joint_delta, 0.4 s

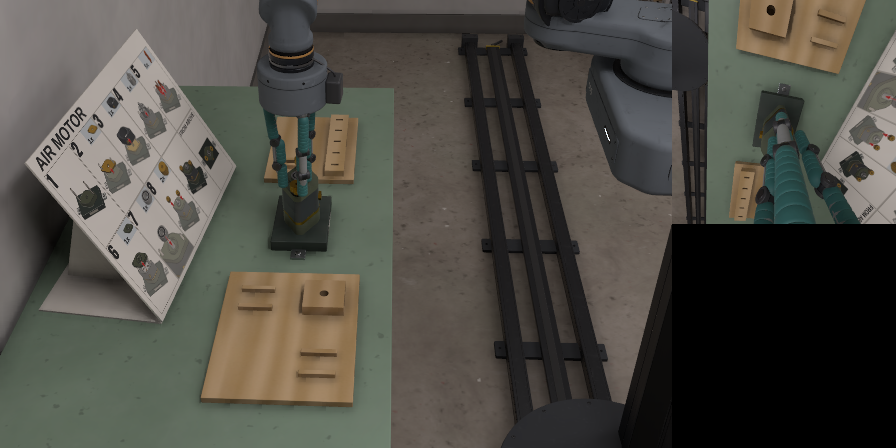R joints 19 -29 44 101 -11 40 -145, 592 16 112, 0 0 -100, 57 82 0, 29. Torso joints 880. Base. Camera 457 1156 874, 5 -80 -60, -100 -5 -2

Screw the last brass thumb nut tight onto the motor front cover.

R499501500501500500505487
